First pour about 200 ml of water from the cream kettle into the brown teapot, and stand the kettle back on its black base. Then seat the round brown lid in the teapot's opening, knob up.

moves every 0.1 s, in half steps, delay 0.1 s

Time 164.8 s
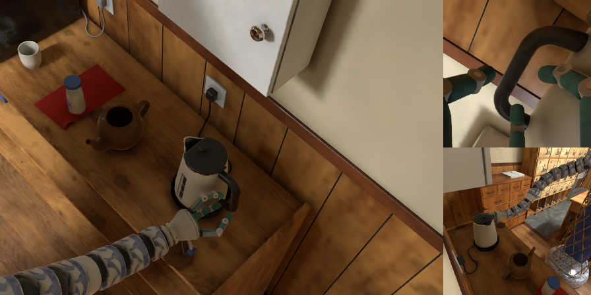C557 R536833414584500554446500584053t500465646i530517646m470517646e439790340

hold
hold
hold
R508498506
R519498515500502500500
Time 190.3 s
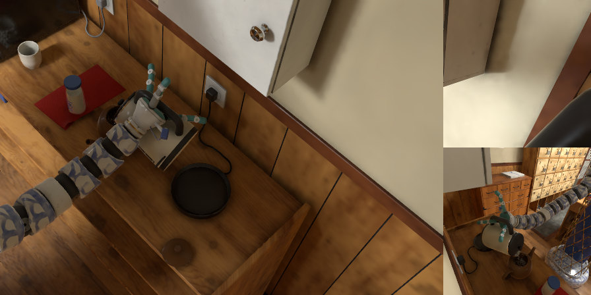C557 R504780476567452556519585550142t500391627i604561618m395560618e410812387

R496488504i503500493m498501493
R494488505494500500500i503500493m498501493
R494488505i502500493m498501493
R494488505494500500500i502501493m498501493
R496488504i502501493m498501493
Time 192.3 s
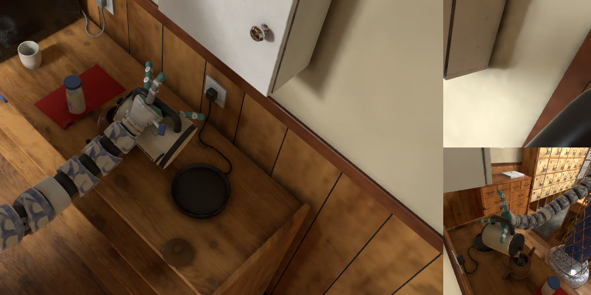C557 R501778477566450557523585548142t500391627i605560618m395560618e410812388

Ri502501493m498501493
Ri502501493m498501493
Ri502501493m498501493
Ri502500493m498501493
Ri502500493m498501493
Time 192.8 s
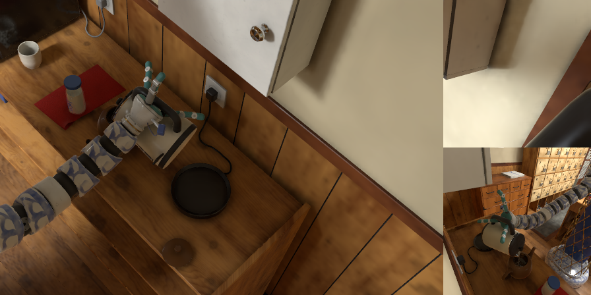C557 R501778477566450557523585547142t500391627i604561618m395560618e410812388

Ri502500493m498501493
Ri502500493m498501493
Ri502501493m498501493
Ri502501493m498501493
Ri502501493m498501493
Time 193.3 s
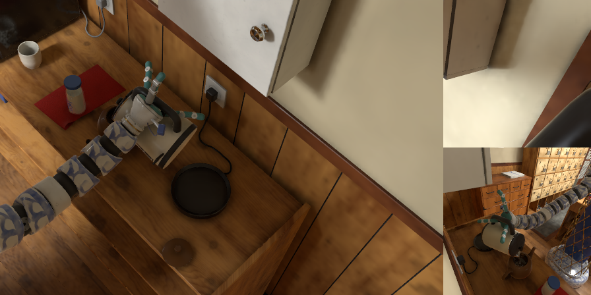C557 R501778477566450557523585547142t500391627i604561618m395560618e410812388

Ri502500493m498501493
Ri502500493m498501493
Ri502500493m498501493
Ri502500493m498501493
Ri502500493m498501493
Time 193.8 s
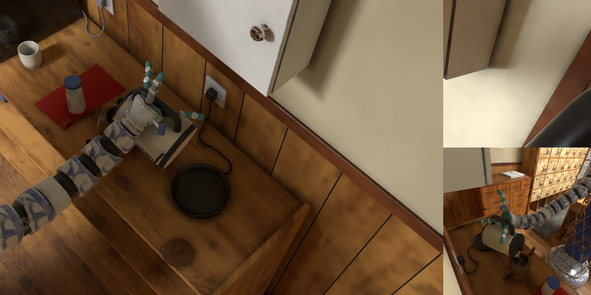C557 R501778477566450557523585548142t500391627i605560618m395560618e410812388

Ri502500493m498501493
Ri502500493m498501493
Ri502500493m498501493
Ri502501493m498501493
Ri502501493m498501493
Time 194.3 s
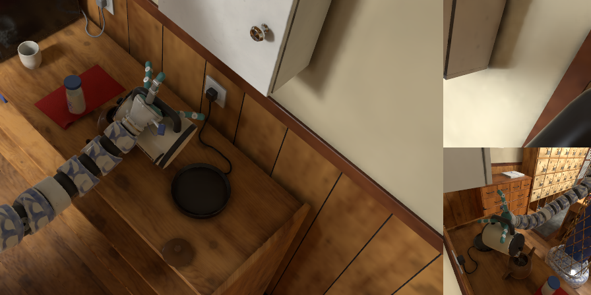C557 R501778477566450557523585547142t500391627i605560618m395560618e410812388

Ri502501493m498501493
Ri502500493m498501493
Ri502500493m498501493
Ri502500493m498501493
Ri502501493m498501493
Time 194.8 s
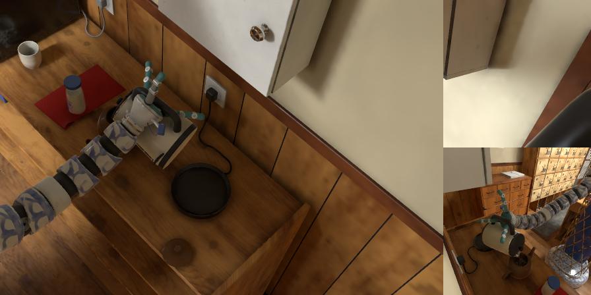C557 R501778477566450557523585547142t500391627i605560618m395560618e410812388

Ri502501493m498501493
Ri502501493m498501493
Ri502500493m498501493
Ri502500493m498501493
Ri502500493m498501493
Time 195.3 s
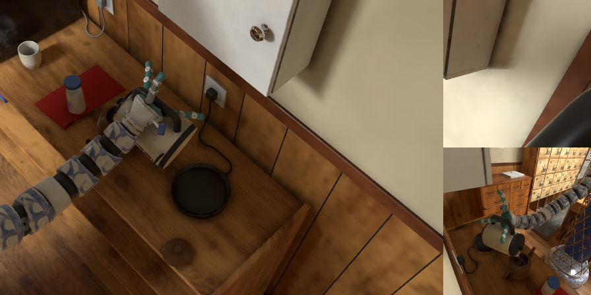C557 R501778477566450557523585547142t500391627i605560618m395560618e410812388

Ri502500493m498501493
Ri502500493m498501493
Ri502500493m498501493
Ri502500493m498501493
Ri502501493m498501493
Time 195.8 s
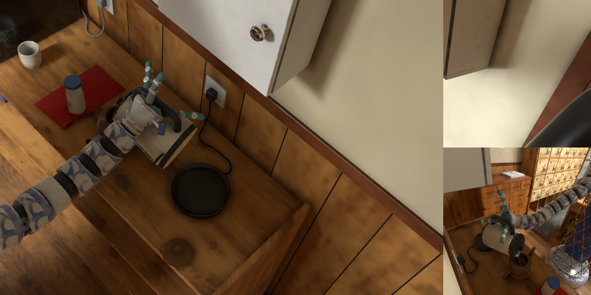C557 R501778477566450557523585547142t500391627i605560618m395560618e410812388

Ri502501493m498501493
Ri502501493m498501493
Ri502500493m498501493
Ri502500493m498501493
Ri502500493m498501493
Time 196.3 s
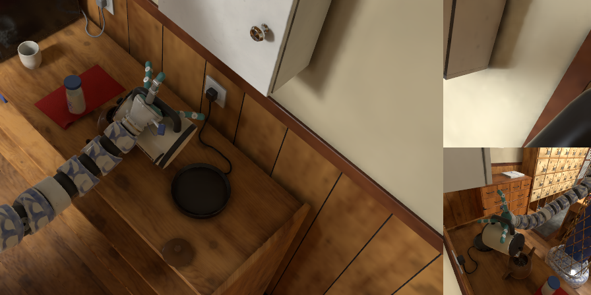C557 R501778477566450557523585547142t500391627i605560618m395560618e410812388

Ri502500493m498501493
Ri502500493m498501493
Ri502501493m498501493
Ri502501493m498501493
Ri502501493m498501493
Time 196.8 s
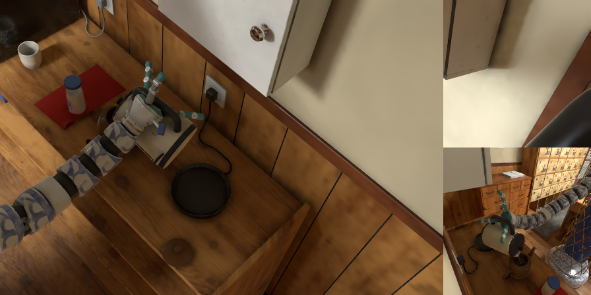C557 R501778477566450557523585547142t500391627i605560618m395560618e410812388

Ri502500493m498501493
Ri502500493m498501493
Ri502500493m498501493
Ri502501493m498501493
Ri502501493m498501493
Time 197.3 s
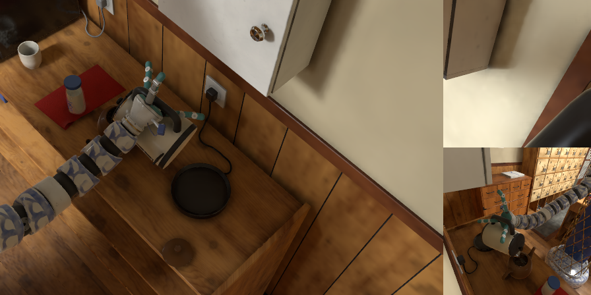C557 R501778477566451557523585547142t500391627i605560618m395560618e410812388

Ri502501493m498501493
Ri502500493m498501493
Ri502500493m498501493
Ri502500493m498501493
R501496499496500504500i502500493m498501493
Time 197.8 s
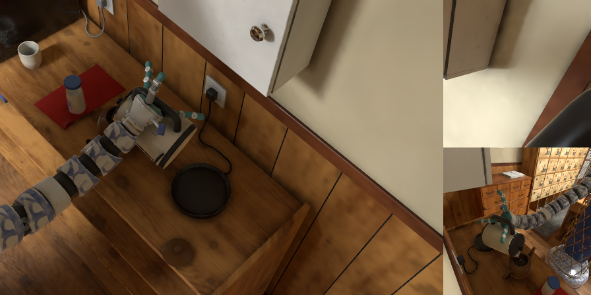C557 R501778477566450557523585547142t500391627i605560618m395560618e410812388

R509500495497500508500i502500493m498501493
R518506490498500513500i502500493m498501493
R528514486500498518500i502500493m498501493
R535518482504498523500i502501493m498501493
R540518478507498526500i502501493m498501493
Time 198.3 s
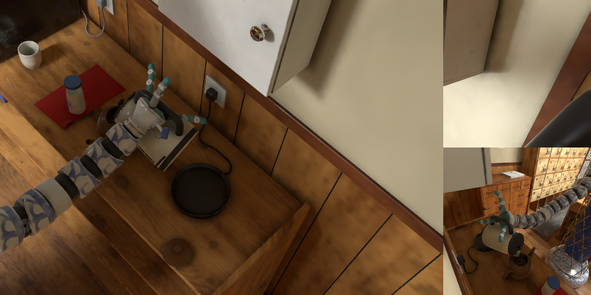C557 R505781475569454556516585550142t500391627i605560618m395560618e411812387

R541514477508500530500i502501493m498501493
R541510474511500533500i502501493m498501493
R540506475513502536500i502501493m498501493
R538504474515502538500i502501493m498501493
R538506474515502538500i502500493m498501493e507508502
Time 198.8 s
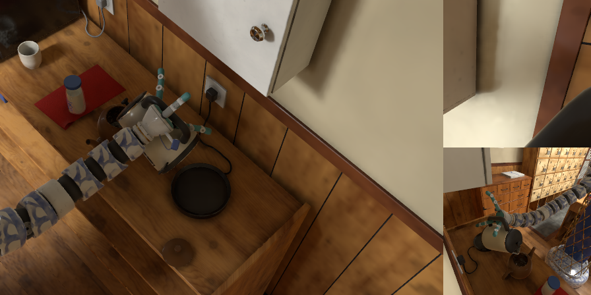C557 R514784469577463552500581559142t500391627i604560618m395560618e412812386

R540512473515502538500i502500493m498501493e505510506
R541508471515502538500i502500493m498501493e504508510
R543510470515502538500i502501493m498501493e503504516
R543514470515502538500i502501493m498501493e502500520
R541510471515502535500i502501493m498501493e504494523
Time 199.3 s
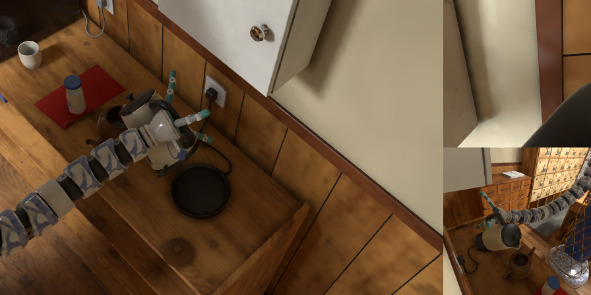C557 R521787463585475546483571568142t500391627i605560618m395560618e412814386

R541516474515502535500i502501493m498501493e510488518
R543522473516504536500i501501493m498501493e521482505
R544528471515504538500i501501493m498501493e530478495
R546528470515504538500i501501493m498501493
R544524469515504538500i501501493m498501493
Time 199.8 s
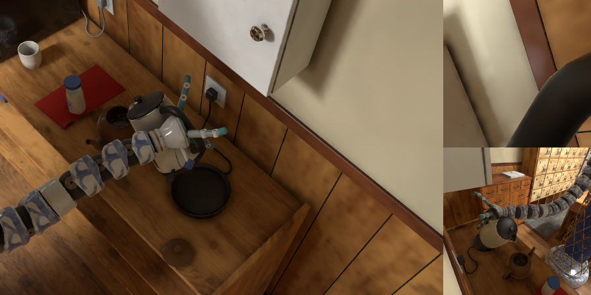C557 R530790457589488543471557577142t500391627i605560618m395560618e414812387

R543522467516506539500i501501493m498501493
R540522464519506539500i502502493m498501493
R543522461520506541500i502501493m498501493
R546526456522506540500i500500495m498501493
R550530450522506540500i500500495m498501493
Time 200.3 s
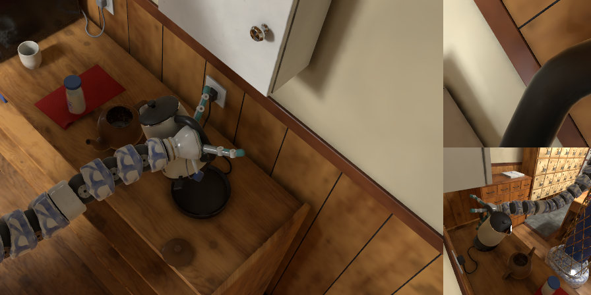C557 R540796449592501540463539584142t500391627i604560619m395560618e421808383

R551534446525508540500i500500495m499501493
R550538448525508540500i501501493m499501493
R550538448526508538500i502502492m499501493
R548538449526508538500i503502491m498501493
R547540450526508538500i503503491m498501494
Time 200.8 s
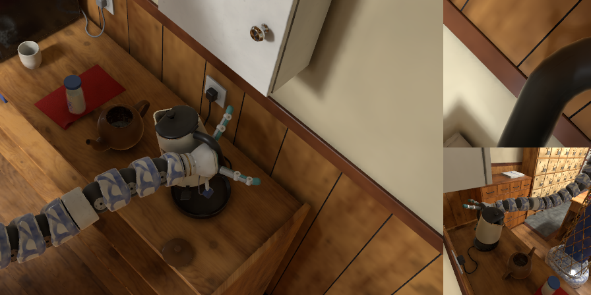C557 R550806439592513537461517590142t500391627i602559621m396561618e428804378

R544546450526508538500i504503490m498501493
R542548451527508540500i504503489m498501493
R539550454527508540500i504504489m498501493
R536552457526506538500i504504489m498501493
R523556472519504531500i504504489m498501493
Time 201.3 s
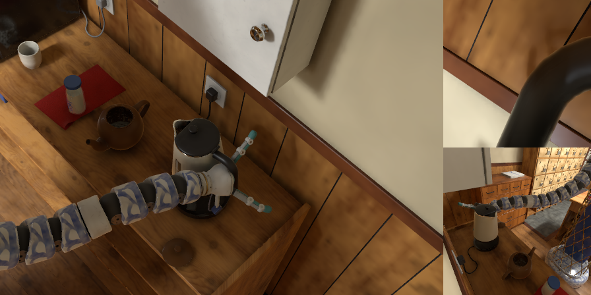C557 R560818429590524536464494593142t500391627i603559621m396561618e435802375

R511554485i504504489m498501493
R500554494i504504489m498501493
R496550496504502513500i504504489m498501493
R494538500i504504489m498501493
R494526500i504504489m498501493
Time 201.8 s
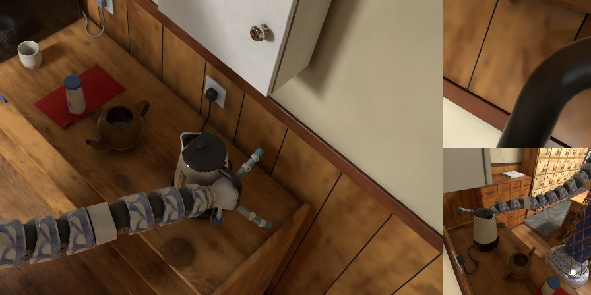C557 R562830427589526537465489593142t500391627i603559621m396561618e437804376

R496514498i504504489m498501493
Ri504504489m498501493
Ri504504489m498501493
Ri504504489m498501493
Ri504504489m498501493
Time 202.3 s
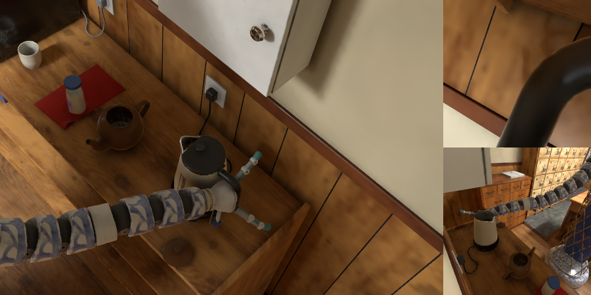C557 R562832427589526537465489593142t500391627i603559621m396561618e437804376

Ri504504489m498501493
Ri504504489m498501493
Ri504504489m498501493
Ri504504489m498501493
Ri504504489m498500493
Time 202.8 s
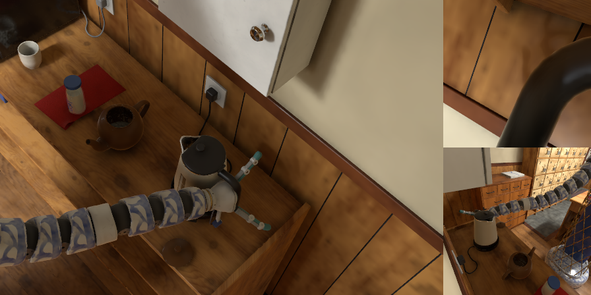C557 R562832427589526537465489593142t500391627i603559621m396561618e437804376

Ri504504489m498500493
Ri504504489m498501493
Ri504504489m498501493
Ri504504489m498501493
Ri504504489m498501493
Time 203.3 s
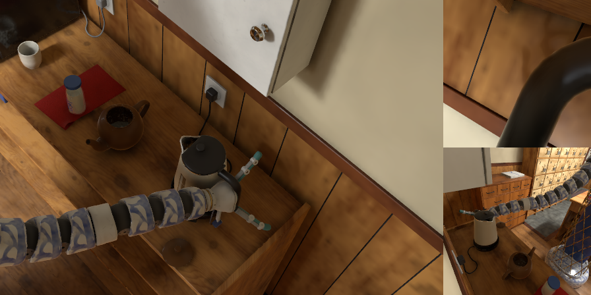C557 R562832427589526537465489593142t500391627i602559621m395560618e437804376

Ri503504489m498501493
Ri503504489m498501493
Ri504504489m498501493
Ri504504489m498501493
Ri504504489m498501493
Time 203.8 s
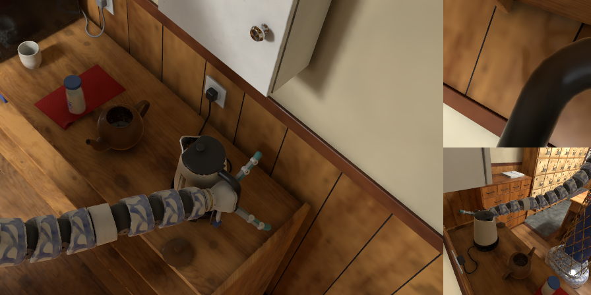C557 R562832427589526537465489593142t500391627i602559621m395560618e437804376

Ri504504489m498501493
Ri504504489m499501493
Ri504504489m499501493
Ri504504489m499501493
Ri504504489m498501493
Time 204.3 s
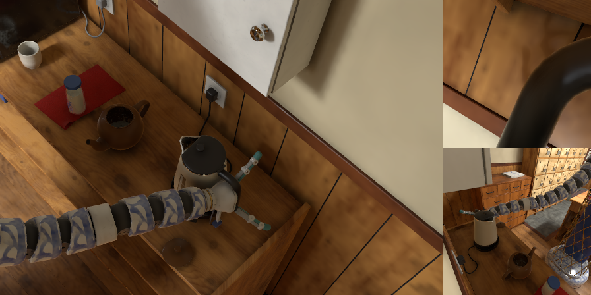C557 R562832427589526537465489593142t500391627i602559621m396561618e437804376

Ri504504489m498501493
Ri504504489m498501493
Ri504504489m498501493
Ri504504489m498501493
Ri504504489m498501493
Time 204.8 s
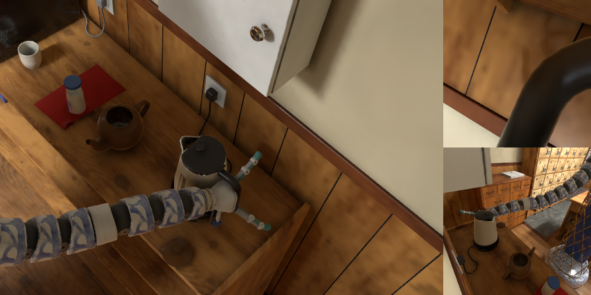C557 R562832427589526537465489593142t500391627i602559621m396561618e437804376

Ri504504489m498501493
Ri504503489m498500493
Ri504503489m498500493
Ri504504489m498500493
Ri504504489m498501493
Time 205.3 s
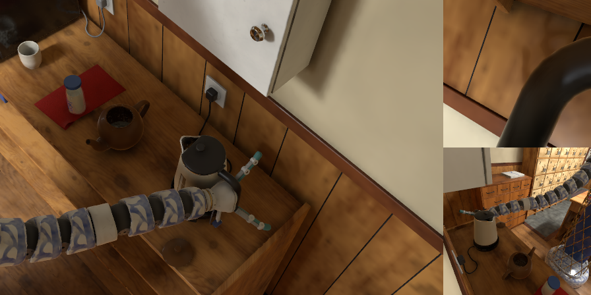C557 R562832427589526537465489593142t500391627i603559621m395560618e437804376

Ri504504489m499501493
Ri504504489m499501493
Ri504504489m499501493
Ri504504489m498501493
Ri504504489m498501493
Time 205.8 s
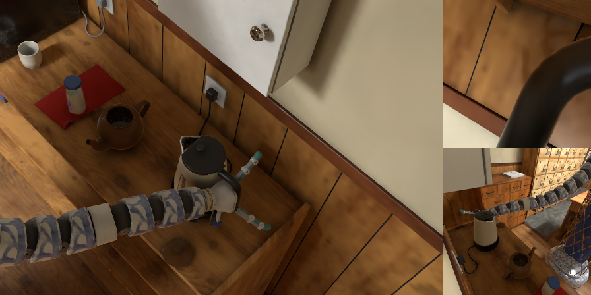C557 R562832427589526537465489593142t500391627i602559621m395560618e437804376

Ri504504489m498501493
Ri504504489m498501493
Ri504504489m498501493
Ri504504489m498501493
Ri504504489m498501493
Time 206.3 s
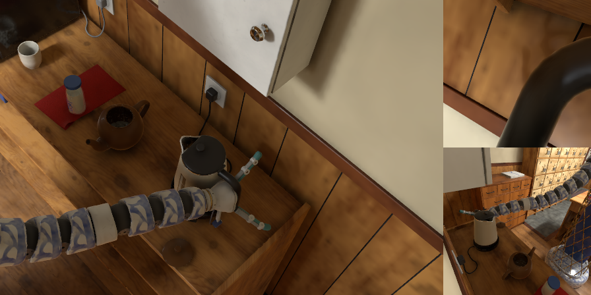C557 R562832427589526537465489593142t500391627i602559621m395560618e437804376

Ri504504489m498501493
Ri504504489m498501493
Ri504504489m498501493
Ri504504489m498501493
Ri504504489m498501493
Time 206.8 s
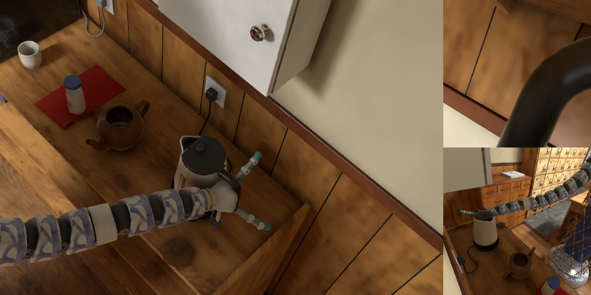C557 R562832427589526537465489593142t500391627i602559621m395560618e437804376

Ri504504489m498501493
Ri504504489m498501493
Ri504504489m498501493
Ri504504489m498501493
Ri504504489m498501493
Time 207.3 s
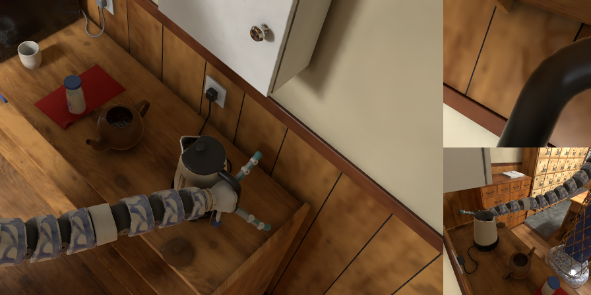C557 R562832427589526537465489593142t500391627i602559621m395560618e437804376

R496496498i504504489m498501493
R497500497499504514500i504504489m498501493
R499504496495506515500i503504489m498501493
R499506496492508515500i504504489m498501493
R497506497493508517500i504504489m498501493
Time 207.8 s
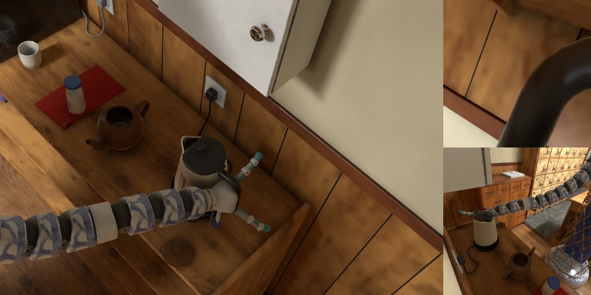C557 R562834427590529534467492594142t500391627i602559621m395560618e437802378

R497510497i504504489m498500493
R497510497i504504489m498500493
R496508501i504504489m498501493
R496506501i504503489m499501493
Ri505503489m499501494
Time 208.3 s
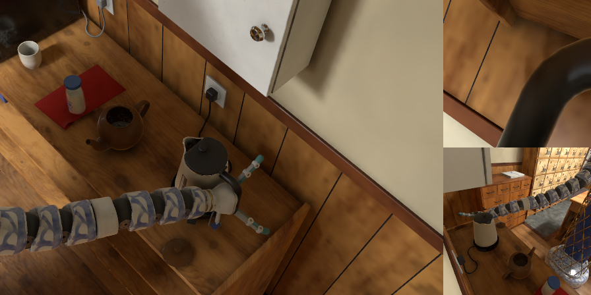C557 R562837426589532531469493595142t500391627i601560622m395560618e438800381

Ri505502488m499501493
R497502503i506502488m498501493
Ri506501488m498501493
Ri507501488m498501494
R497500503i507501488m498501494
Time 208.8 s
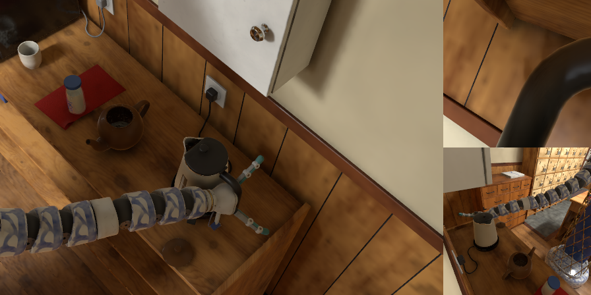C557 R562837426589533532469493595142t500391627i600559623m395560618e438800380

Ri507501487m498501493
Ri507501487m498501493
Ri507502487m498501493
Ri507502487m499501493
Ri507502487m499501493
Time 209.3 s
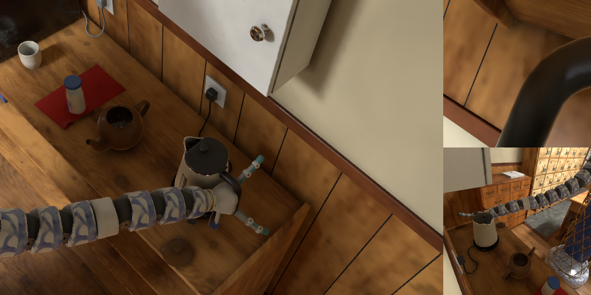C557 R562837426589533532469492595142t500391627i600559623m395560618e438800380

Ri507502487m499501493
Ri507502487m498501493
Ri507501487m498501493
Ri507501487m498501493
Ri507501487m498501493
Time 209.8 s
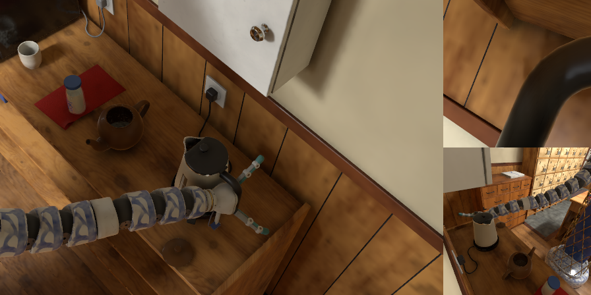C557 R562837426589533532469492595142t500391627i601558623m396560618e438800380

Ri507502487m498501493
Ri507502487m498501493
Ri507502487m498501493
Ri507502487m498501493
Ri507502487m498501493
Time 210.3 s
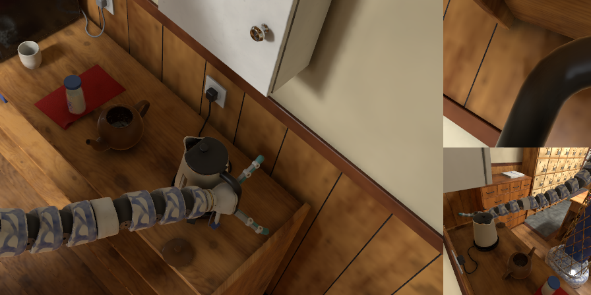C557 R562837426589533532469492595142t500391627i601558623m395560618e438800380

Ri507502487m498501493
Ri507502487m498501493
Ri507501487m498501493
Ri507501487m498501493
Ri507501487m498501493
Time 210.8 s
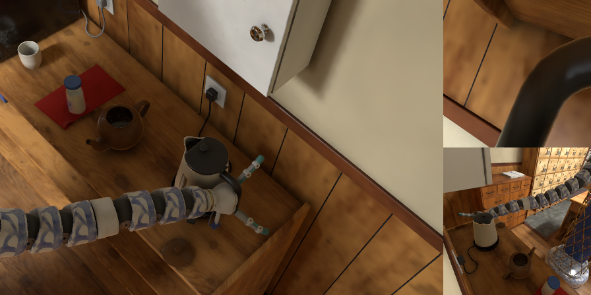C557 R562837426589533532469492595142t500391627i601558623m395560618e438800380

Ri507502487m498501493
Ri507502487m498501493
Ri507502487m498501493
Ri507502487m498501493
Ri507502487m498501493
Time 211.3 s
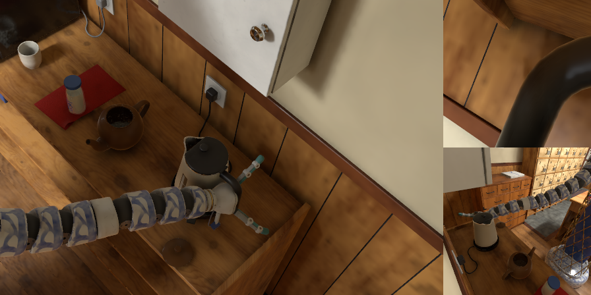C557 R562837426589533532469492595142t500391627i601558623m395560618e438800380

Ri507502487m498501493
Ri507502487m498501493
Ri507502487m498501493
R497498500i507502487m498501493
R497492500i507502487m498501493
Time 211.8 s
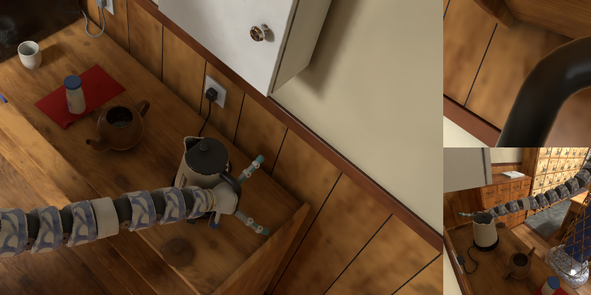C557 R562837426589533532469492595142t500391627i601558623m395560618e438800380

R499486501i507502487m498501493
R500482500i506502487m498501493
R500482500i506502488m498501494
R503486500i505503488m498501493
R504490499i505503488m498501493
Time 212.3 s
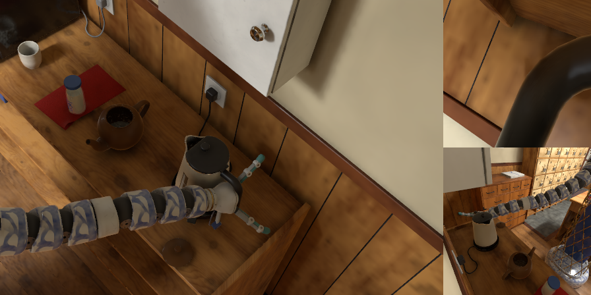C557 R563836426589532531469493595142t500391627i603557622m396560618e438800381

R501498499i504504488m498501493
R499504499i504504488m498501493
R496510498i504505488m498501493
R496512498i504505488m498501493
R496512498i504504488m498501493
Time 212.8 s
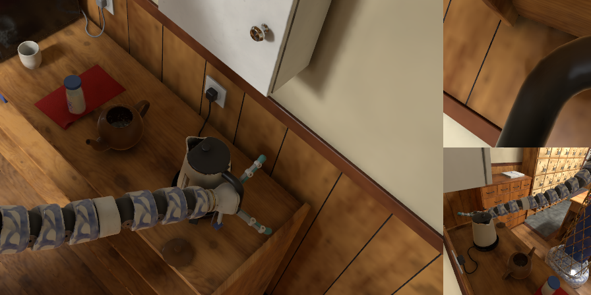C557 R564837426589532531469493595142t500391627i602558622m395560618e439799381

R497510500i505504488m498501493
Ri506503488m498501494
Ri506502487m498501493
Ri507502487m498501493
Ri507502487m498501493
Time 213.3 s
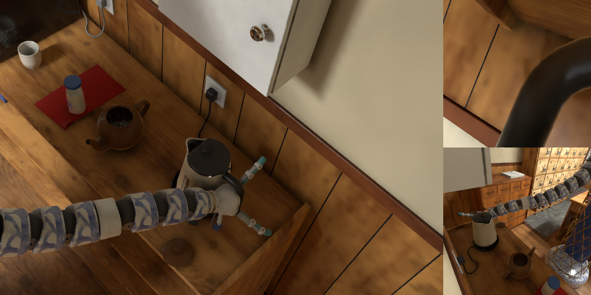C557 R564838425589533532469493595142t500391627i600559623m395560618e440800380

Ri507502487m498501493
Ri507502487m498501493
Ri506503488m498501493
R494500500i505503488m498501493
Ri505503489m498501494
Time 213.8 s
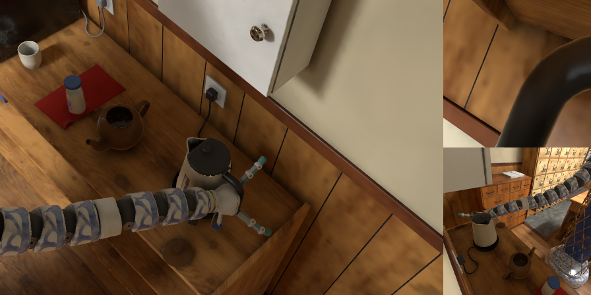C557 R564838426589533532469493595142t500391627i603558621m395560618e440800381

R496500501i505503489m498501494
Ri505504488m498501493
Ri504504488m498501493
Ri504504488m498501493
Ri504504488m498501493
